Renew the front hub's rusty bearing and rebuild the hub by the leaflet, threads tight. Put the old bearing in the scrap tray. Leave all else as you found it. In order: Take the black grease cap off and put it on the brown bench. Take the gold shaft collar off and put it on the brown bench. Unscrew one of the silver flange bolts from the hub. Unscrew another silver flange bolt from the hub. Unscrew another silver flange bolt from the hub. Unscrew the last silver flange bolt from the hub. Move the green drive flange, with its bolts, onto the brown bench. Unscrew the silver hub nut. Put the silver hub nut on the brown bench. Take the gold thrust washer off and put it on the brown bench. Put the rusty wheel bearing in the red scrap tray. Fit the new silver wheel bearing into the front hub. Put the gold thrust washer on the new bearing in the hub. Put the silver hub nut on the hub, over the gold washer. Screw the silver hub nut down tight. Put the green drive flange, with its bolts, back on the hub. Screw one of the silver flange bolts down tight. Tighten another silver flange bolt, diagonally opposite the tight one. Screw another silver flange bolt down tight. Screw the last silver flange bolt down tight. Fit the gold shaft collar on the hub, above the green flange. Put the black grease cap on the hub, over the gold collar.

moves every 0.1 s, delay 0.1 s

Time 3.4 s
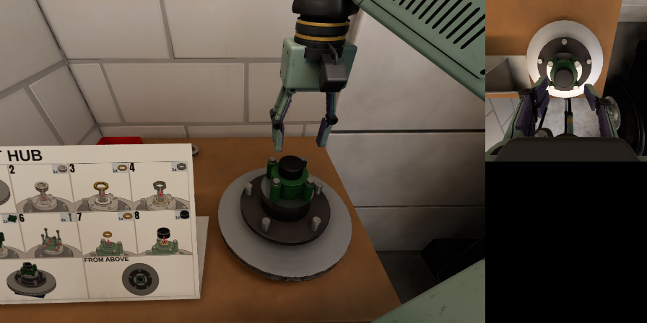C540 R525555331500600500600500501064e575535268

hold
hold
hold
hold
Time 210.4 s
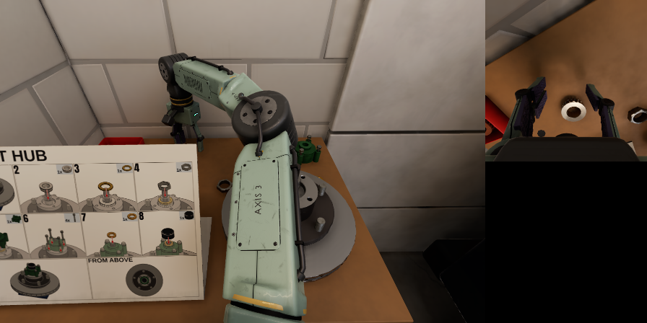C540 R457611405500600500590500456070e510551332

R497494483e514495497
R494495471e524501497
R492499463e527503496
R493503467e522502496
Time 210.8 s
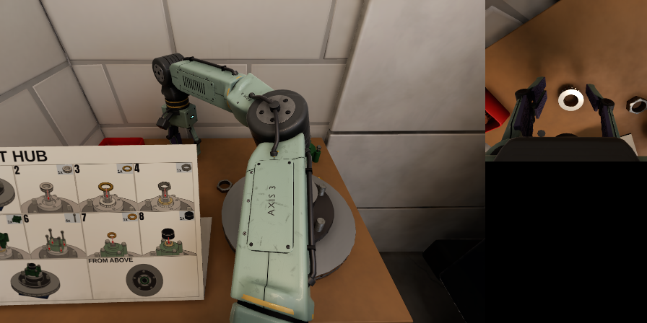C540 R455609396500600500590500456070e516550331

R496505477e514504498
R498504488e507505500
hold
hold
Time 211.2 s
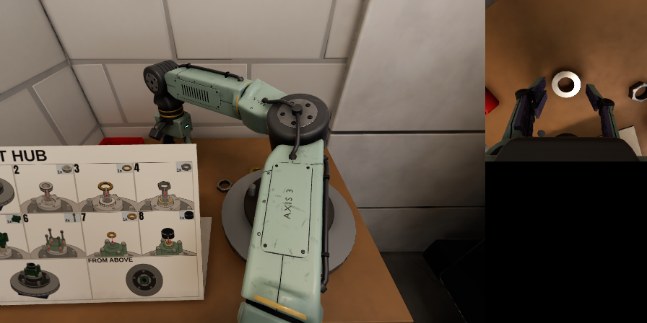C540 R453611388500600501590500456070e523551330

hold
R499501500
hold
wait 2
Re499493498
